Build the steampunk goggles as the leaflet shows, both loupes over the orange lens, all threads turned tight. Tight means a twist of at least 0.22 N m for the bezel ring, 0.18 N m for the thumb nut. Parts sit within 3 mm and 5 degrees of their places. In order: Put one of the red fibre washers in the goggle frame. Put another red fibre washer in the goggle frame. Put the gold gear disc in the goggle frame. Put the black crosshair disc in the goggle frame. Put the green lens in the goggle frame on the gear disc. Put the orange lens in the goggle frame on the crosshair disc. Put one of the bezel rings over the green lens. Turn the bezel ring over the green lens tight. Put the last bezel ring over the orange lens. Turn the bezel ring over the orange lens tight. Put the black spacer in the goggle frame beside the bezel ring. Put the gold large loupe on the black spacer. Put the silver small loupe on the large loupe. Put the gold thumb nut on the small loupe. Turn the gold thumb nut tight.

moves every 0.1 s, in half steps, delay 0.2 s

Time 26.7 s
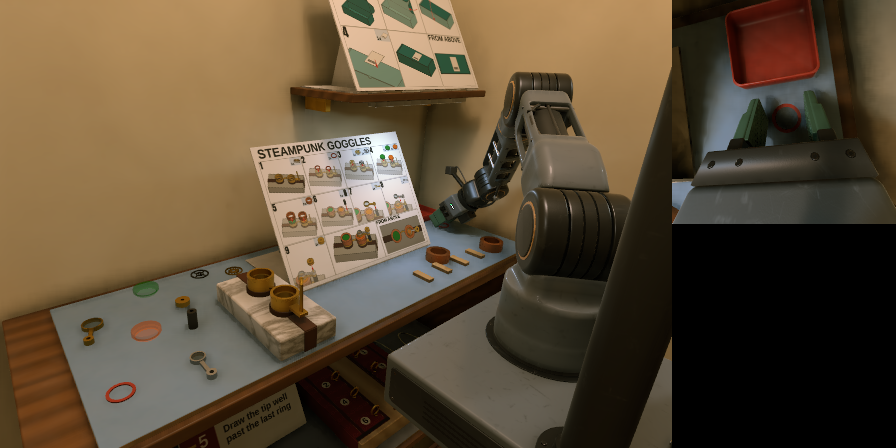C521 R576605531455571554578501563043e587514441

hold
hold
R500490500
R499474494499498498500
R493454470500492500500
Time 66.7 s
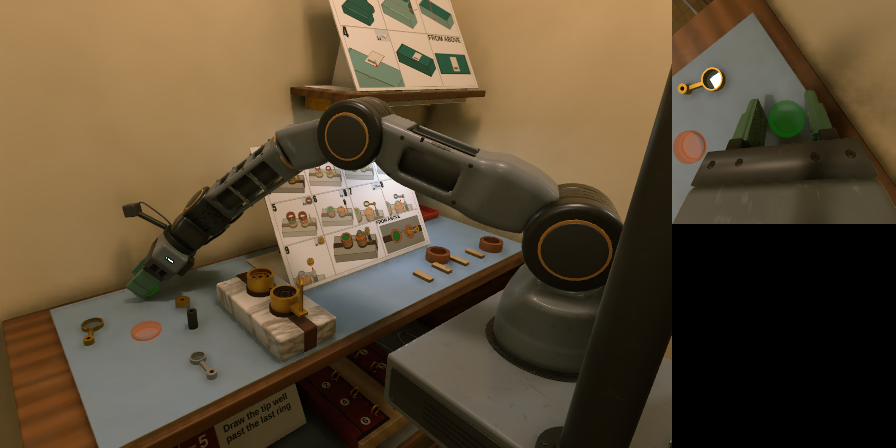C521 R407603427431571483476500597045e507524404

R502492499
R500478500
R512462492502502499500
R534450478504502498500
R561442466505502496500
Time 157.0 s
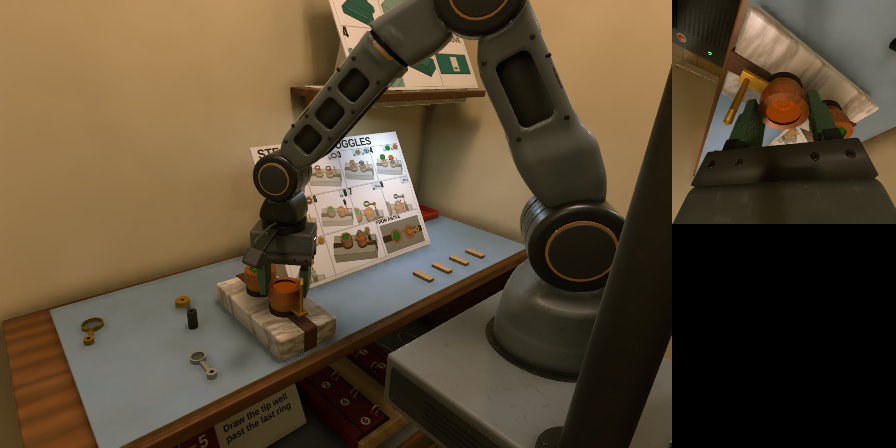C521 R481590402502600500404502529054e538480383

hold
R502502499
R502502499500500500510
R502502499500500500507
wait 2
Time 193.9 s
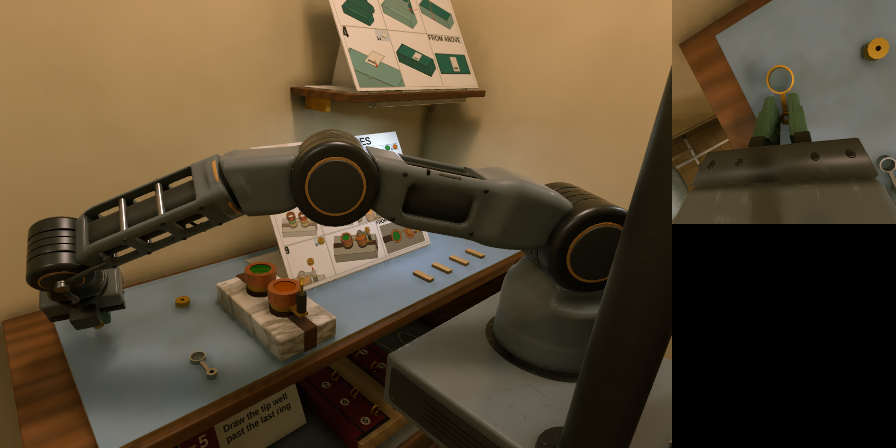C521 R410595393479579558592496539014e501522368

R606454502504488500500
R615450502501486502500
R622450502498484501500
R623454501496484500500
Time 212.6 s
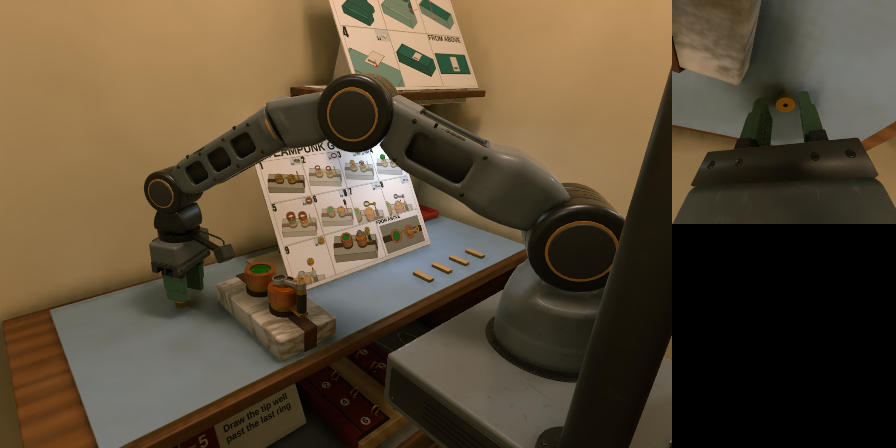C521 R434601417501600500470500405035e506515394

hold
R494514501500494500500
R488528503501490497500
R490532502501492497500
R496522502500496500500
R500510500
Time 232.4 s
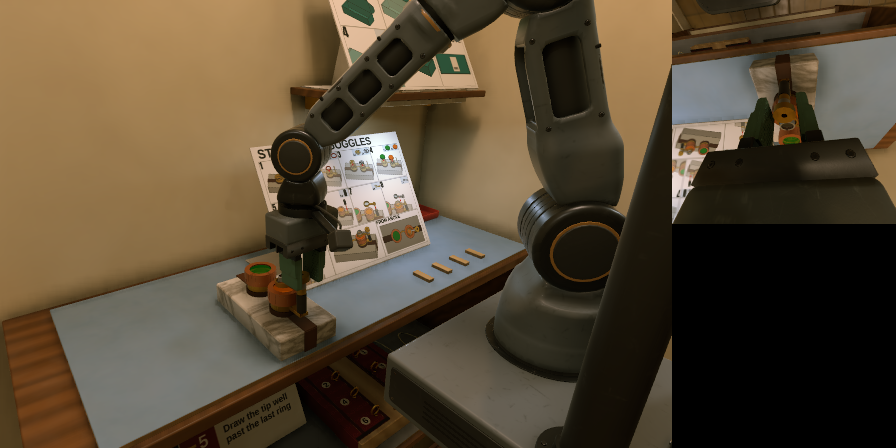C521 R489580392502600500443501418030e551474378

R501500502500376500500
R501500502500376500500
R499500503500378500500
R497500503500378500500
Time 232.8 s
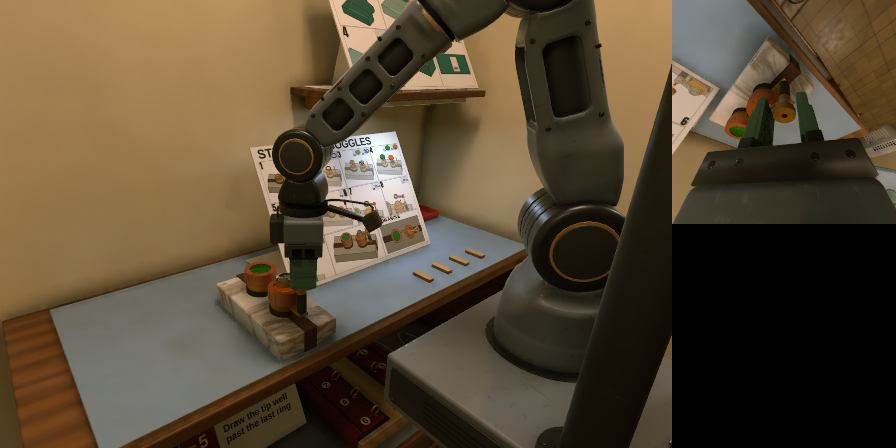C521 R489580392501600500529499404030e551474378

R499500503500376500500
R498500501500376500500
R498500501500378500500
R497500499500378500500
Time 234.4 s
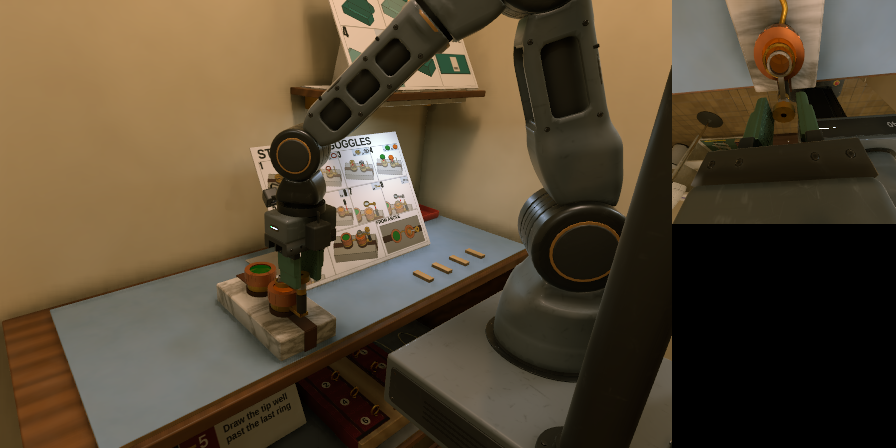C521 R488579392501600500572499569030e550475378

hold
hold
hold
hold
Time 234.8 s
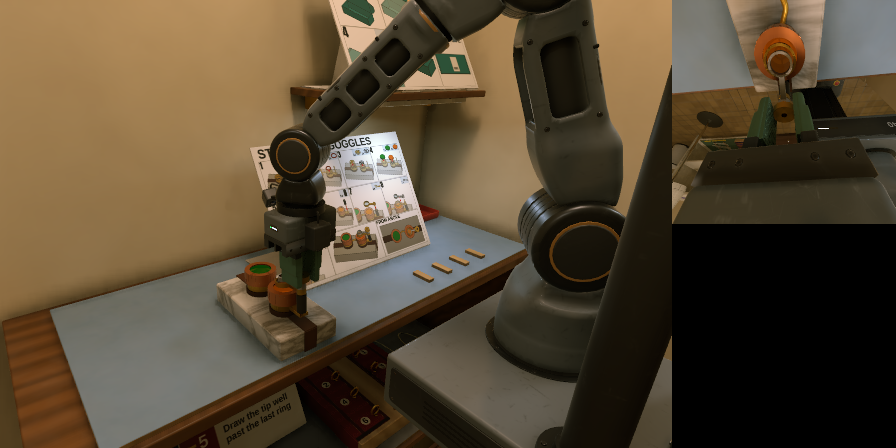C521 R488579392501600500572499569023e550475378

R501500502500520500500
R501500502500556500500
R503500501500588500500
R503500501500610500500
R503500501500620500500
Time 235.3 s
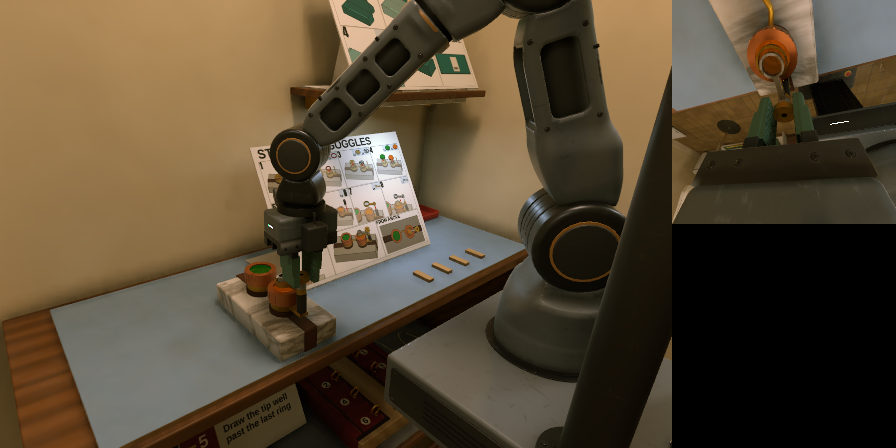C521 R488580392501600500592499540023e550474378

R503500501500622500500
R504500500500622500500
R504500500500624500500
R504500500500624500500
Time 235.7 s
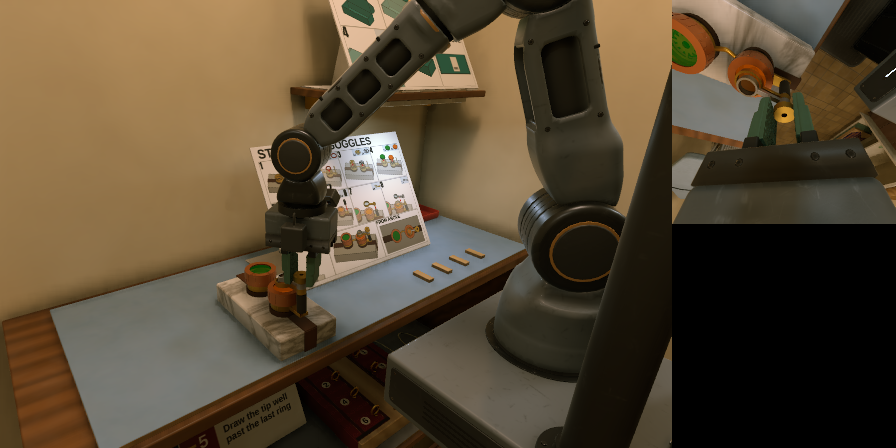C521 R489580392501600500590499456023e550474378

R504500498500622500500
R504500498500624500500
R502500499500624500500
R502500499500624500500
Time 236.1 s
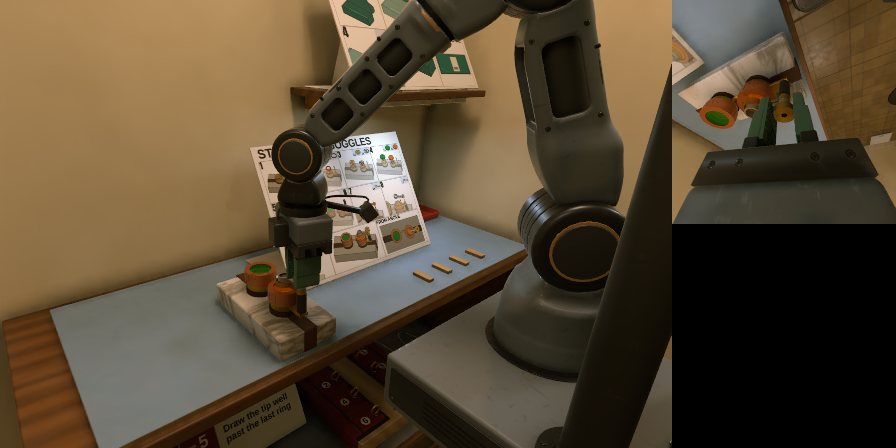C521 R489580392502600500522500402023e551474378

R502500499500624500500
R501500497500624500500
R501500497500622500500
R499500498500622500500
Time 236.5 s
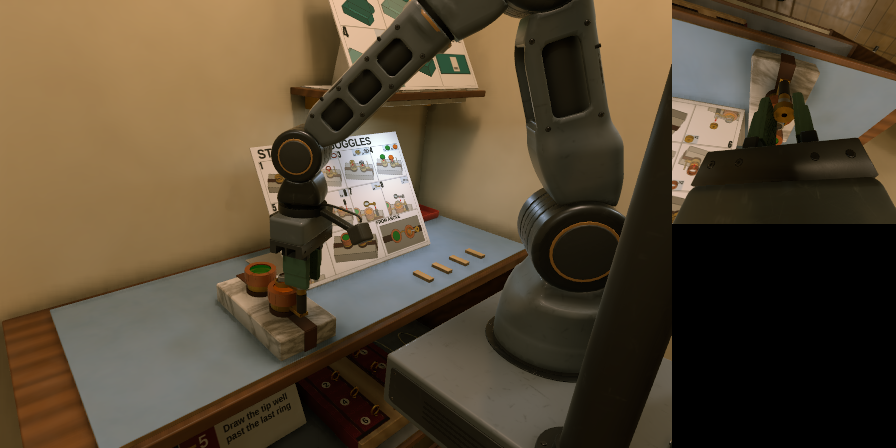C521 R489580392502600500438501422023e550474378

R500500500500624500500
R500500500500624500500
R500500500500624500500
R500500500500624500500
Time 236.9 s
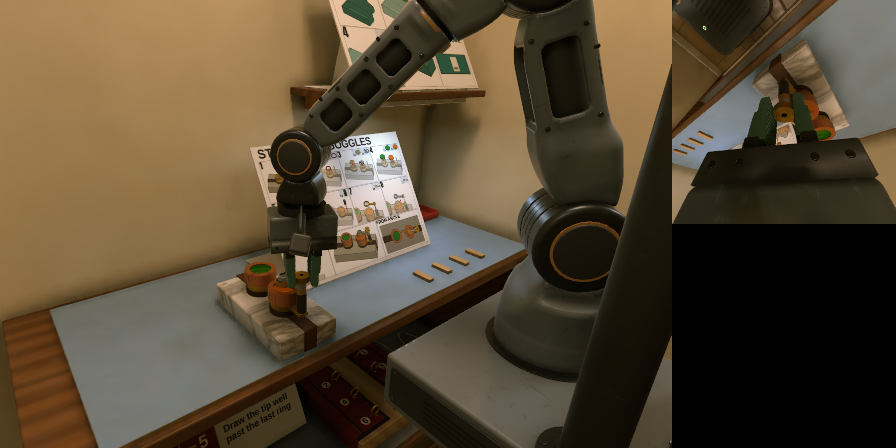C521 R489580391502600500400502499023e550474378

R498500501500624500500
R499500503500622500500
R499500503500622500500
R501500502500614500500
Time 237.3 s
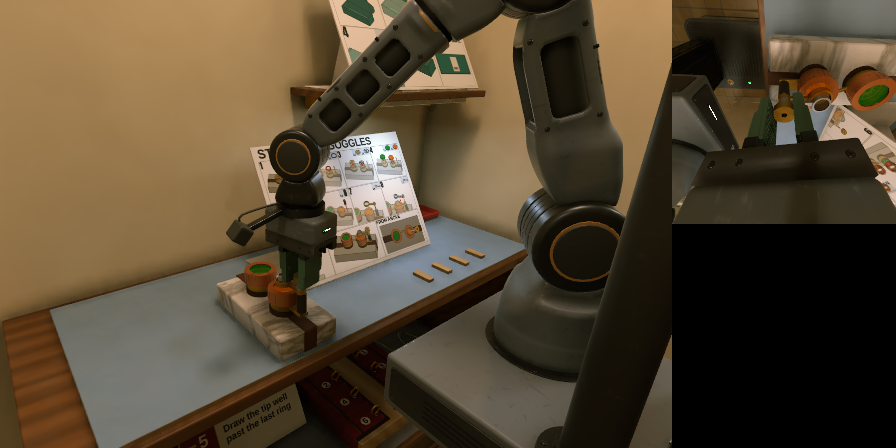C521 R488580392501600500436501577023e550475378

R501500502500596500500
R501500502500566500500
R501500502500530500500
R500500500500508500500
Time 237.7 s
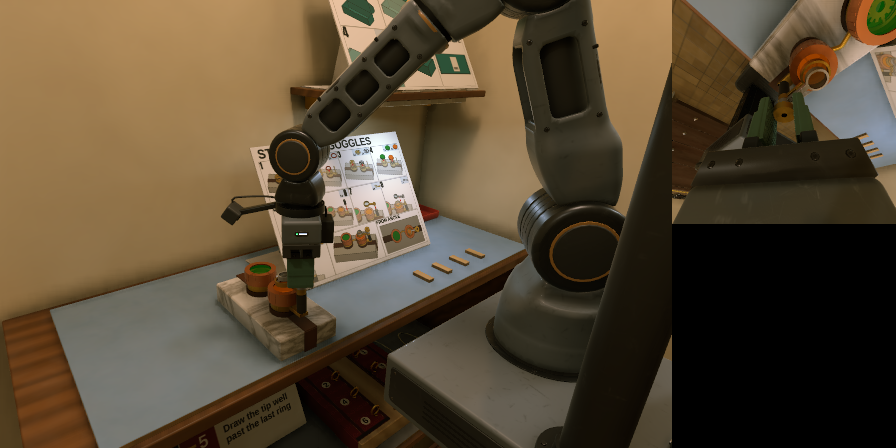C521 R488580392501600500502500600023e550475378

hold
hold
R500500500500500500510
R500500500500500500507
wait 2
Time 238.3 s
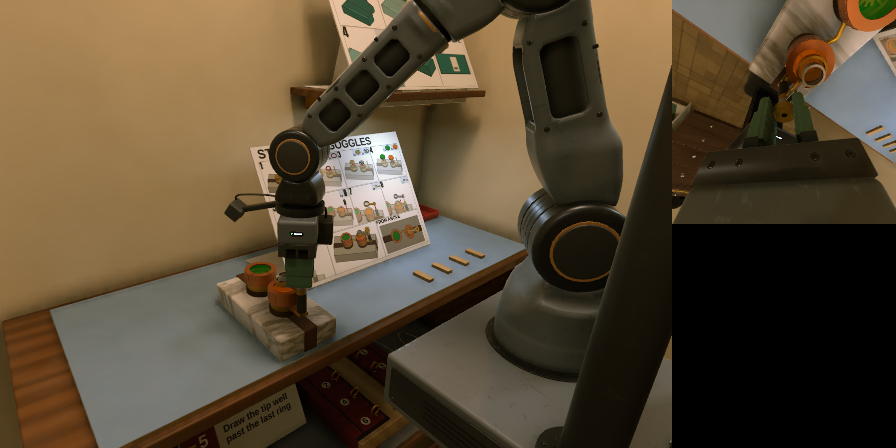C521 R488580392501600500503500600024e550475378

hold
hold
R500500500500480500500
R502500499500444500500
R502500499500412500500
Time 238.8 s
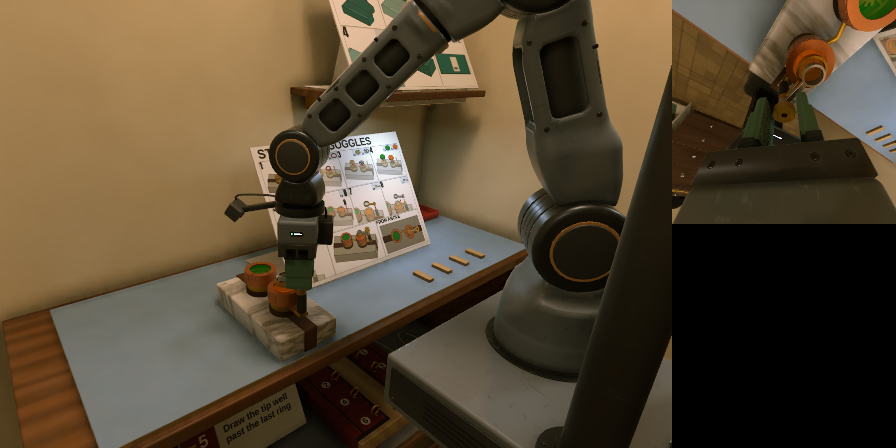C521 R488580392501600500502500600030e550475378

R501500497500392500500
R501500497500380500500
R502500499500376500500
R502500499500376500500
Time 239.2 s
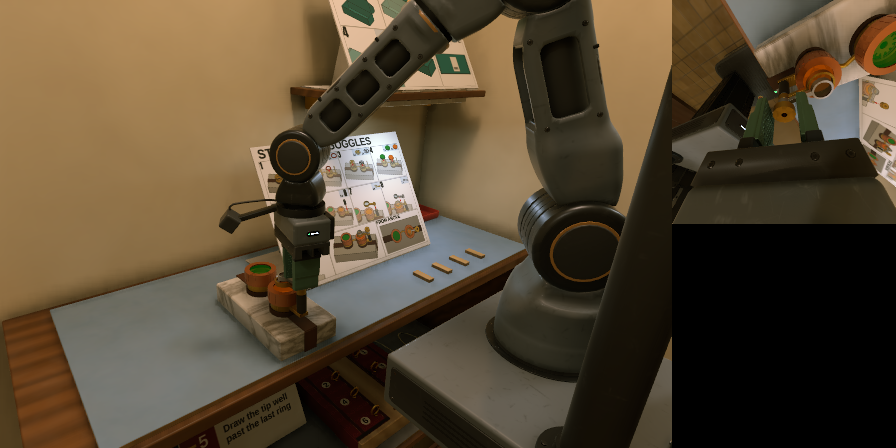C521 R488580392501600500440501580030e550475378

R502500499500378500500
R502500499500378500500
R503500501500378500500
R503500503500376500500
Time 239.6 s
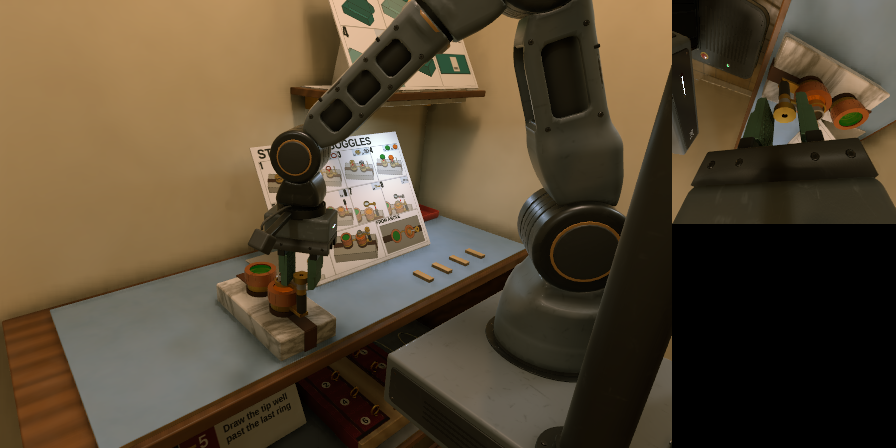C521 R489580391501600500400501504030e550474378

R503500503500376500500
R501498502500376500500
R501498502500376500500
R499500503500378500500
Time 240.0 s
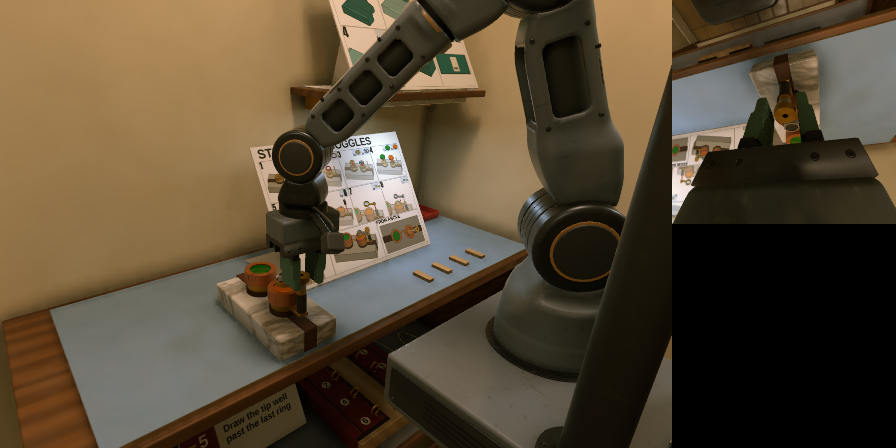C521 R489580392501600500434501425030e551474378

R502500504502378499500
R499500503502378499500
R499500503500376500500
R499500503500376500500
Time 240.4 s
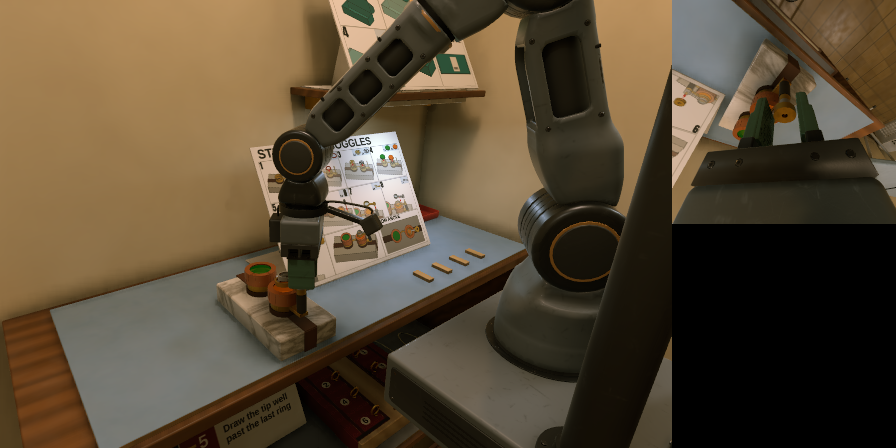C521 R489580392502600500528500404030e551474378

R499500503500376500500
R498500501500378500500
R497500499500378500500
R497500499500378500500
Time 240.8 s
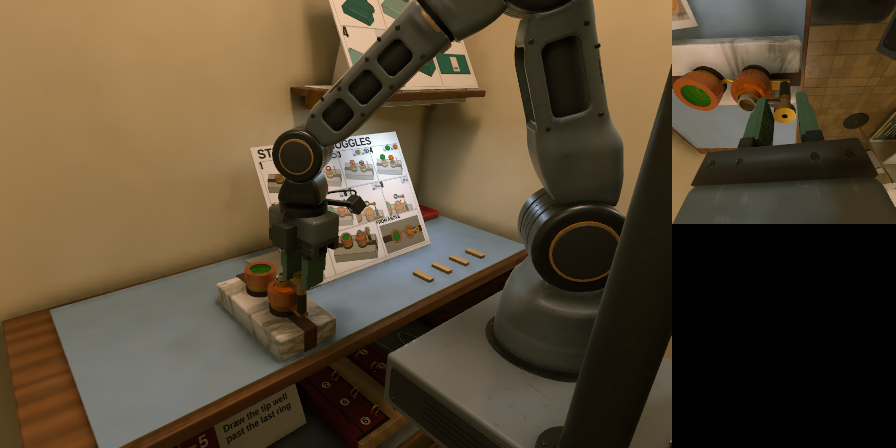C521 R489580393501600500588499452030e550474378

R497500499500376500500
R498500501500386500500
R498500501500406500500
R500500500500436500500
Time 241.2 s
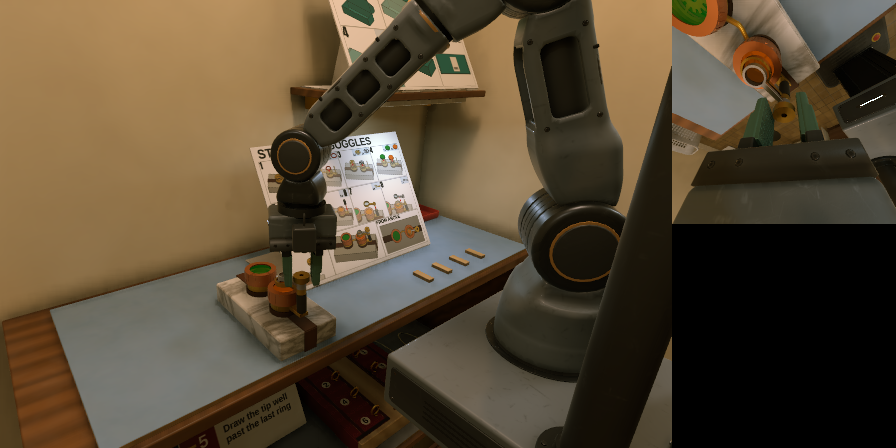C521 R488580393501600500589499545030e550475378

R499500498500470500500
hold
hold
hold
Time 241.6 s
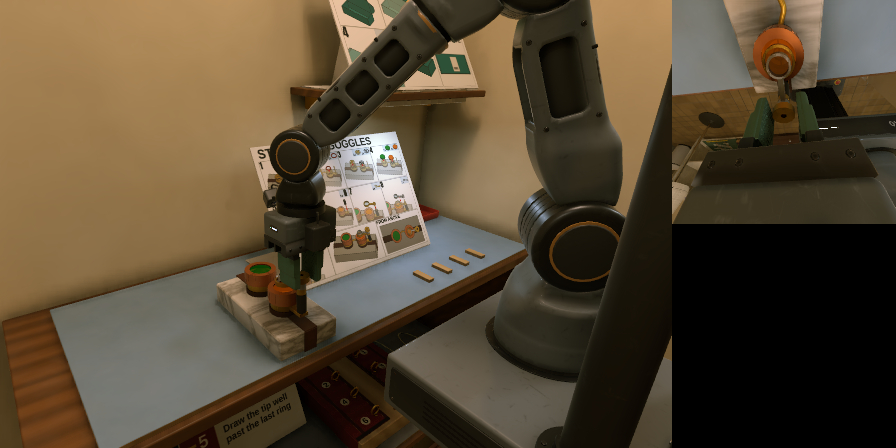C521 R488580392501600500572499569030e550475378

R501500502500500500482
hold
hold
hold
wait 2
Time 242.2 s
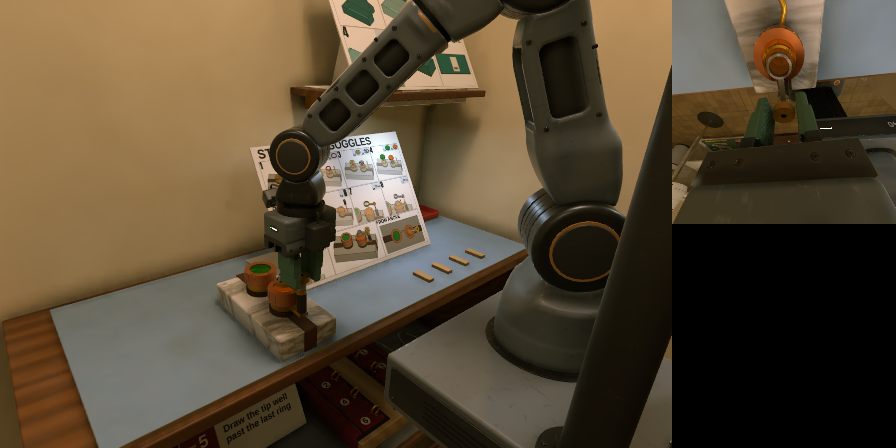C521 R488580392501600500572499569024e550475378

R500500500500520500500
R503500501500556500500
R503500501500588500500
R503500501500608500500
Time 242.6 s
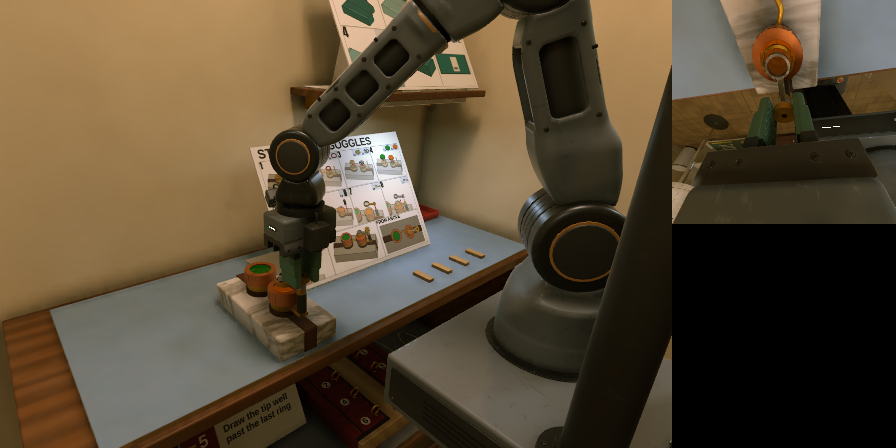C521 R488580393501600500583499555023e550475378

R503500501500618500500
R503500501500624500500
R502500499500624500500
R502500499500624500500
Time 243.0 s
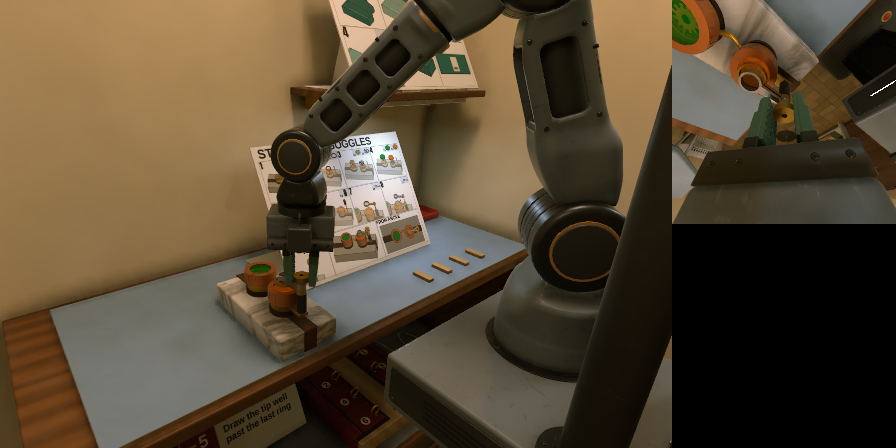C521 R489580393501600500594499465023e550474378

R502500499500622500500
R502500499500622500500
R502500499500624500500
R501500497500624500500
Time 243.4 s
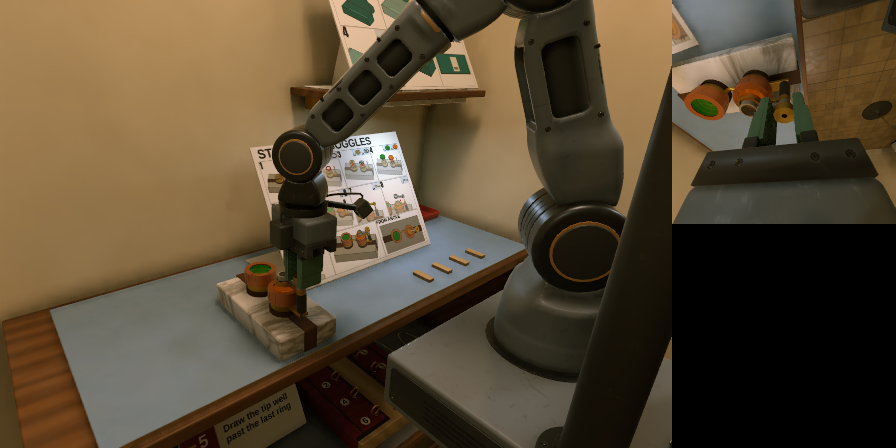C521 R489580392501600500543499410023e550474378

R499500498500624500500
R499500498500622500500
R499500498500622500500
R499500498500624500500
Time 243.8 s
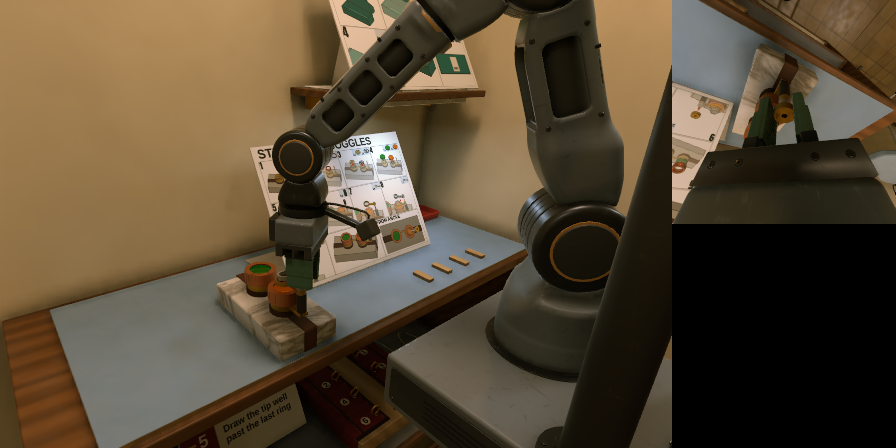C521 R489580392502600500447501415023e550474378

R497500499500624500500
R498500501500624500500
R498500501500624500500
R498500501500624500500
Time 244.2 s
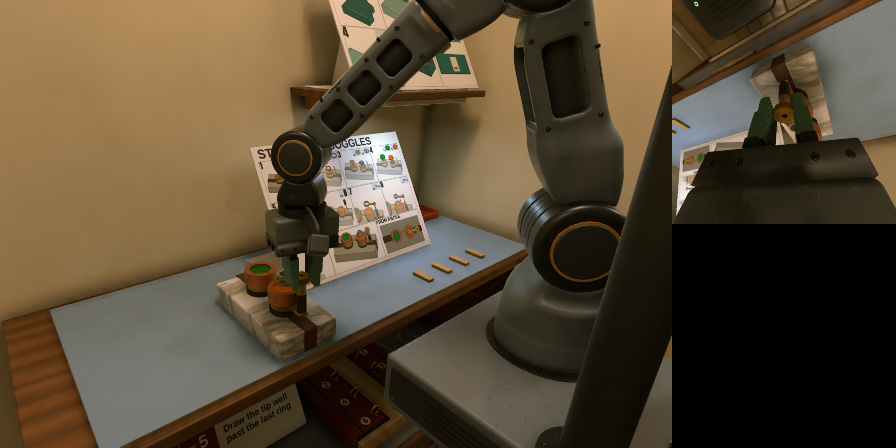C521 R489580391502600500401502489023e550474378

R499500503500622500500
R499500503500624500500
R499500503500622500500
R499500503500622500500
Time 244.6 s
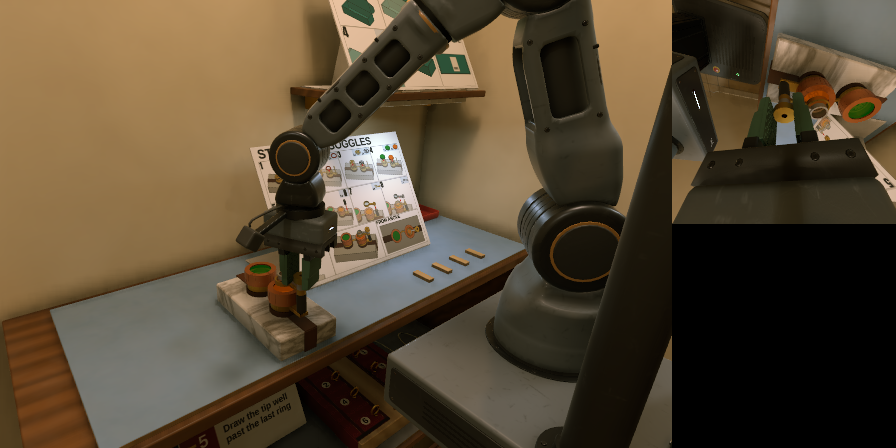C521 R488580391502600500421501562023e550475378

R499500503500614500500
R501500502500596500500
R501500502500564500500
R501500502500530500500
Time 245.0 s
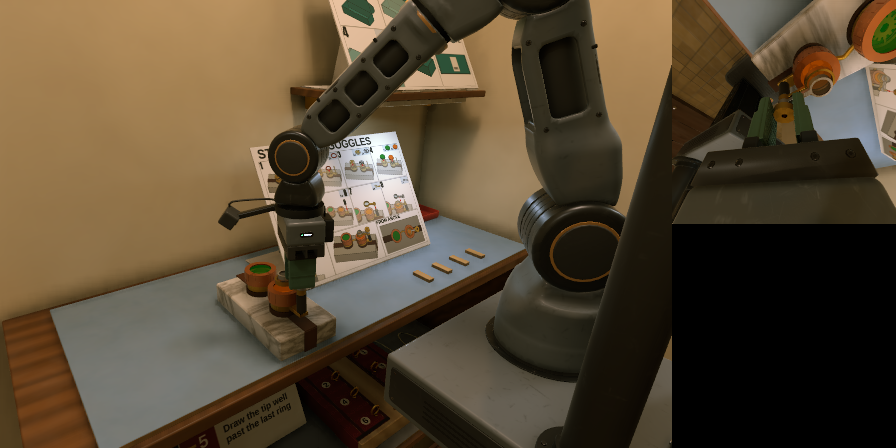C521 R488580392501600500489501599023e549475378

hold
hold
R501500502500500500510
R501500502500500500507
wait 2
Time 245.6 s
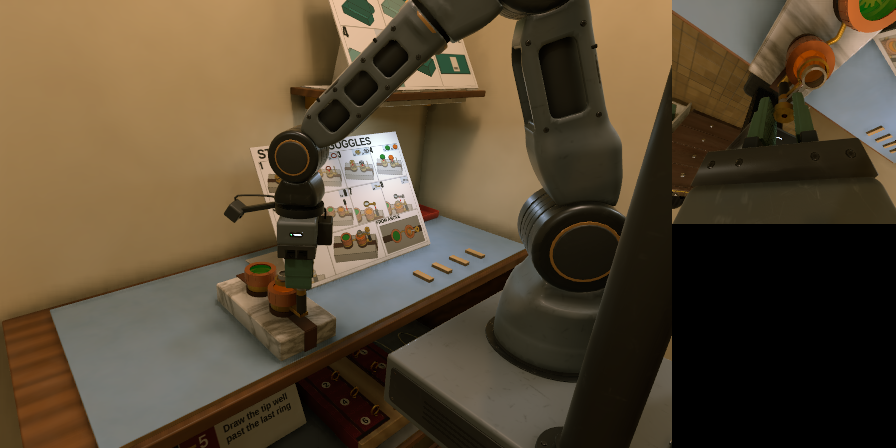C521 R488580392501600500503500600023e549475378

hold
hold
R499500498500492500500
R501500497500450500500
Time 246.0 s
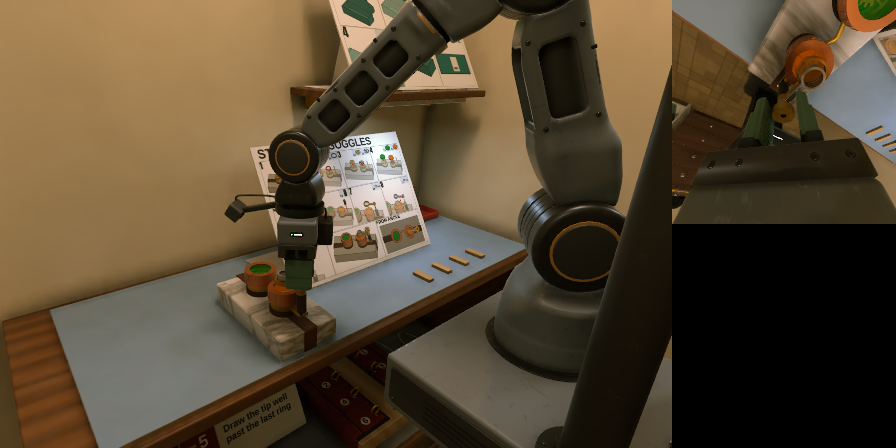C521 R488580392502600500503500600030e549475378

R501500497500404500500
R501500497500382500500
R501500497500378500500
R502500499500378500500
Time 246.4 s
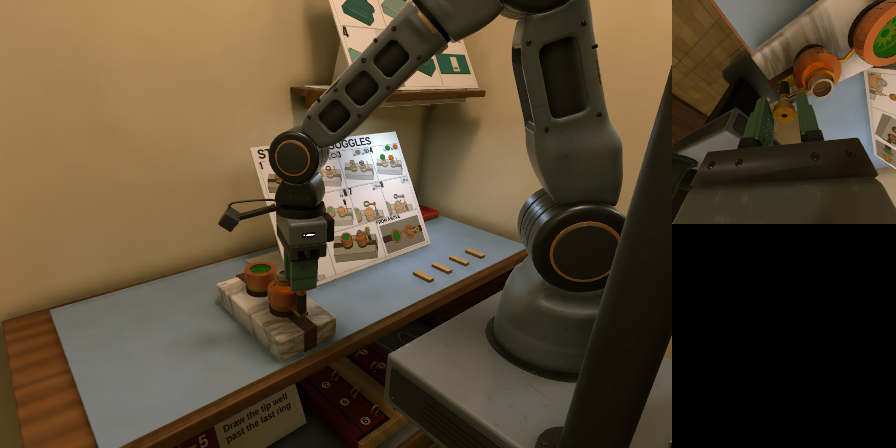C521 R488580392502600500449501586030e549475378

R502500499500376500500
R503500501500376500500
R503500501500376500500
R503500501500376500500
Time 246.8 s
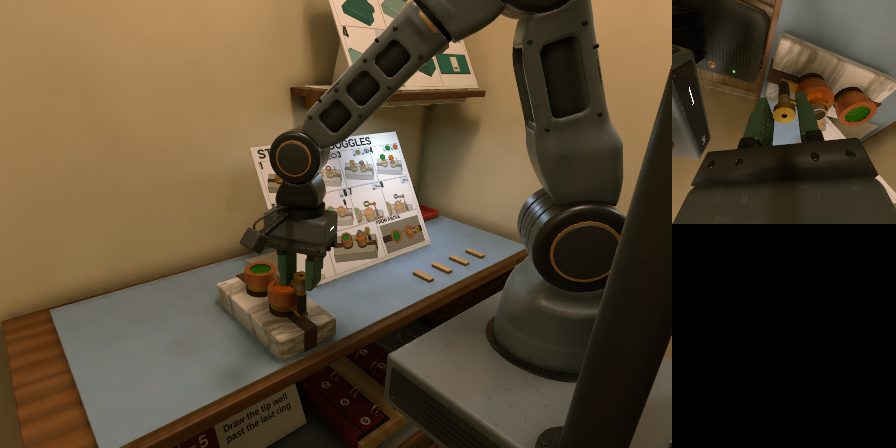C521 R489580391501600500401501514030e550475378

R503500501500376500500
R503500501500376500500
R501498502500378500500
R501498502500378500500
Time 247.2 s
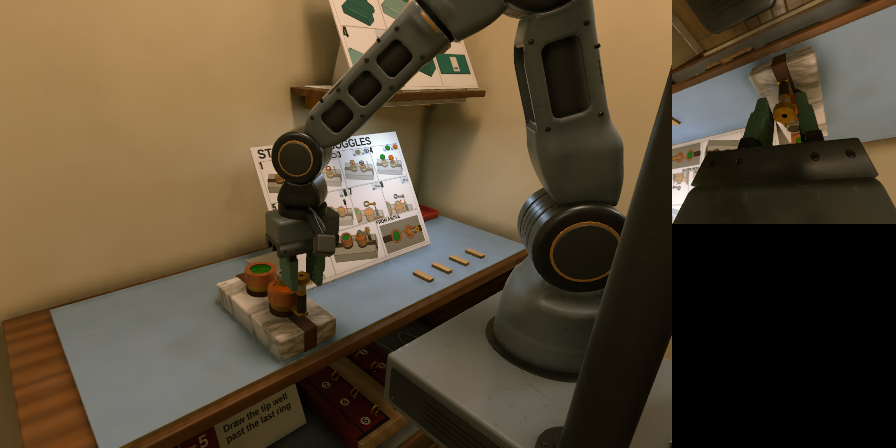C521 R489580392501600500427501432030e550474378

R501500502502378499500
R501500502502378499500
R499500503500378500500
R499500503500386500500
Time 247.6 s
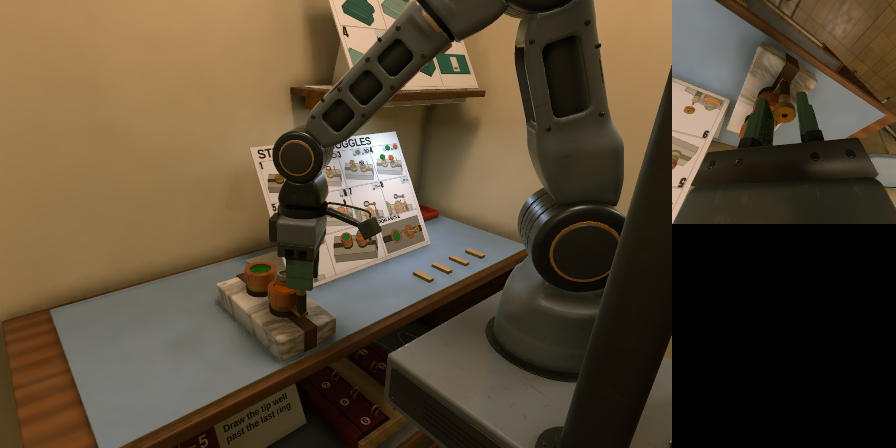C521 R489580392501600500506500400030e550474378

R499500503500400500500
R498500501500438500500
R500500500500476500500
hold
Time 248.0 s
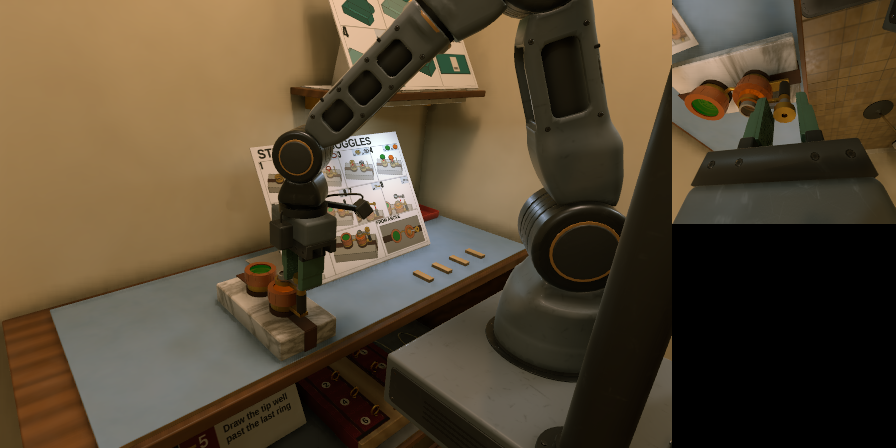C521 R489580392501600500569499427030e550474378

hold
R501500502500500500482
hold
R500500500
hold
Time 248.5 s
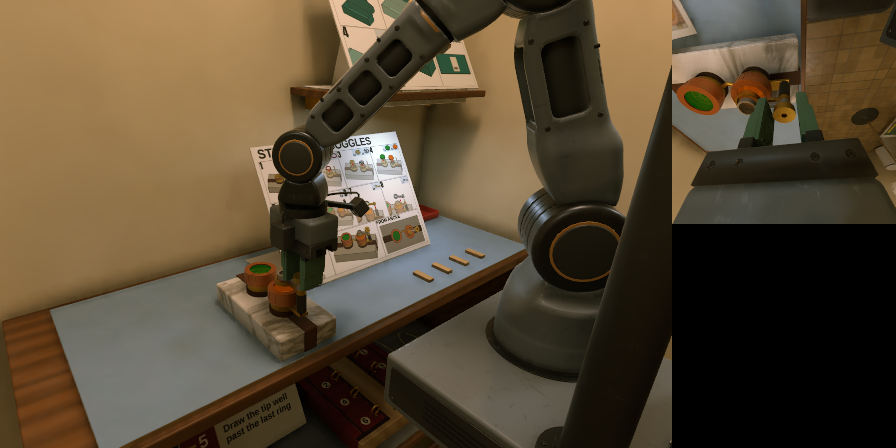C521 R489580393501600500569499428030e550474378

hold
hold
R498500501500510500500
R499500498500550500500
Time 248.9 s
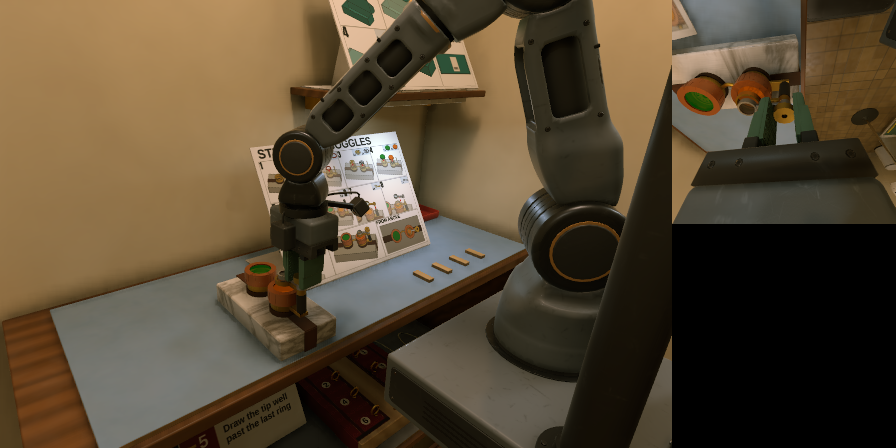C521 R489580393501600500569499428023e550474378

R499500498500594500500
R499500498500618500500
R499500498500624500500
R497500499500624500500
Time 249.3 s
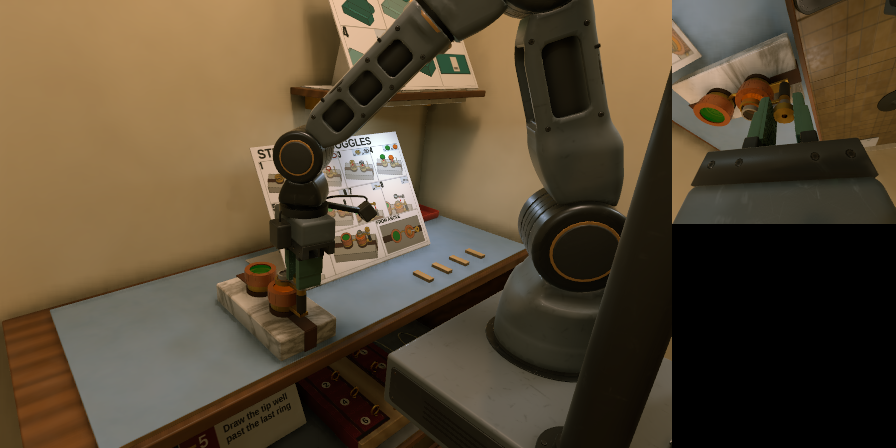C521 R489580392501600500521500402023e550474378

R497500499500626500500
R497500499500626500500
R497500499500626500500
R496500500500624500500
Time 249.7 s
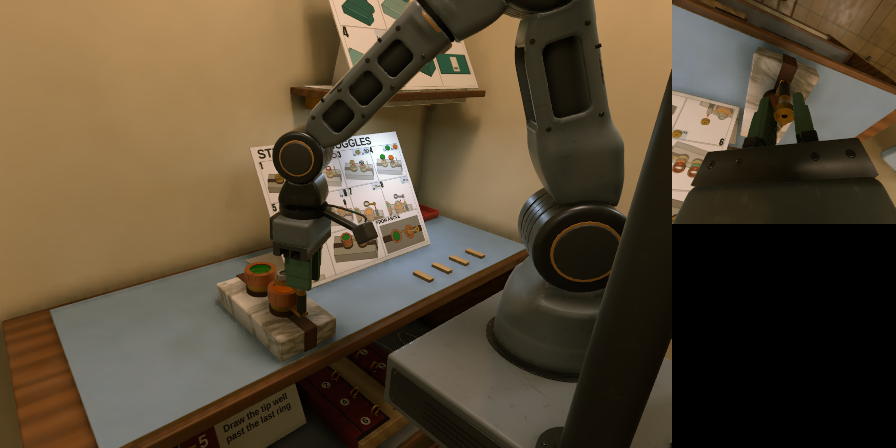C521 R489580392502600500446501416023e550474378

R496500500500624500500
R496500502500622500500
R496500502500612500500
R498500501500572500500
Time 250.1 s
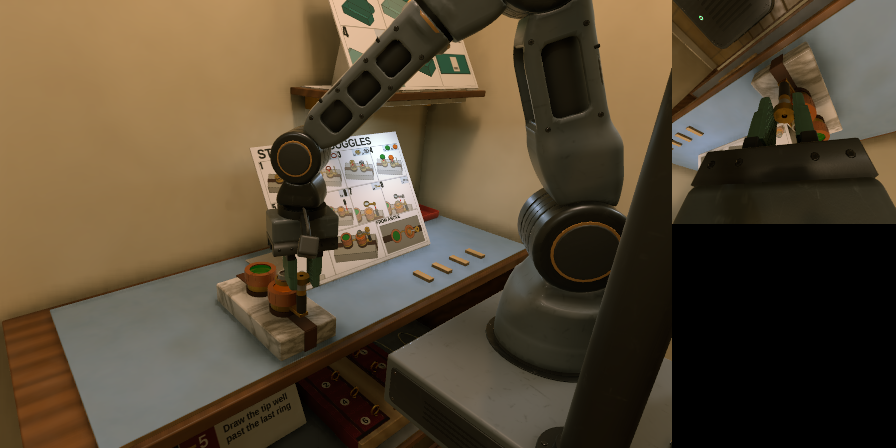C521 R489580391502600500401502489023e550475378

R498500501501530502500
hold
hold
R500500500500502500537
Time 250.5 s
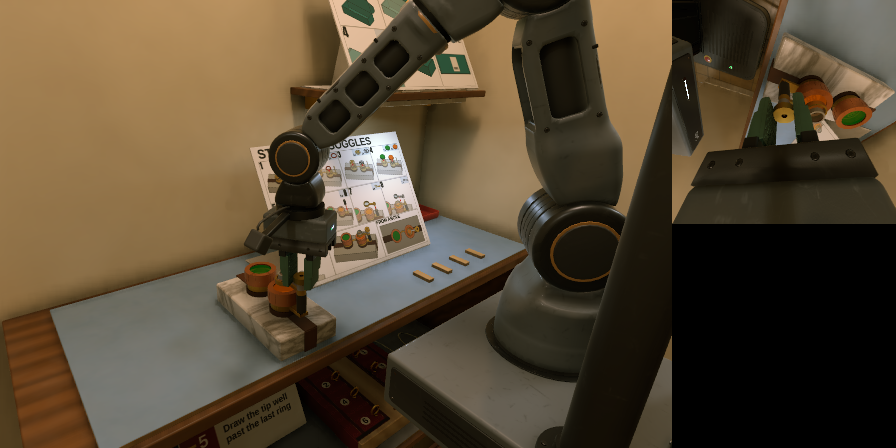C521 R488580391502600500405502530023e549475378

hold
hold
hold
hold
hold
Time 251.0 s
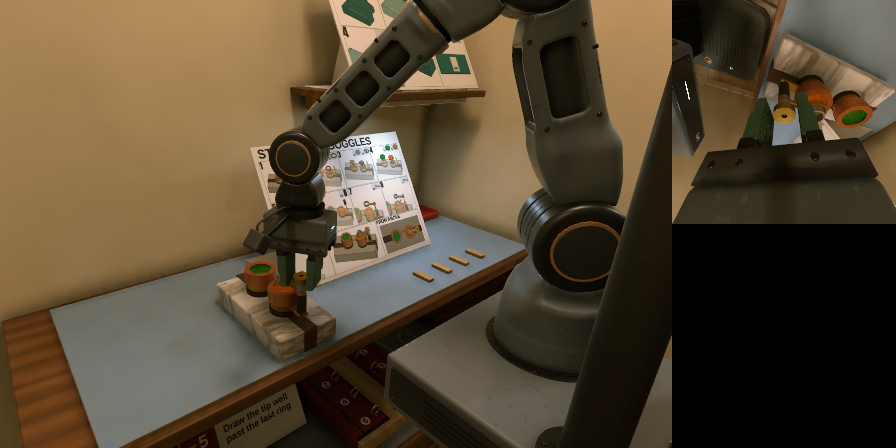C521 R488580391502600500405502531040e550475378

hold
hold
R500498500
R500488500
R500474500499502503500
